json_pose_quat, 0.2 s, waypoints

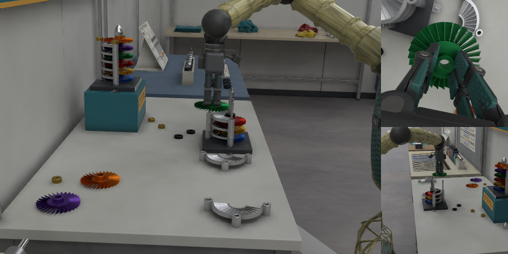R 670 -134 208, 1 0 -100, -5 100 0, 26. Base. Camera 637 1351 579, 6 -95 -30, -100 -8 3
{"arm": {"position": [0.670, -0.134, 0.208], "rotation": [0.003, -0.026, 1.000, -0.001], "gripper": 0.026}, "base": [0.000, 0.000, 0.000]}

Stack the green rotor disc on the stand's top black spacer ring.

{"arm": {"position": [0.648, -0.174, 0.235], "rotation": [0.000, -0.027, 1.000, -0.004], "gripper": 0.000}}
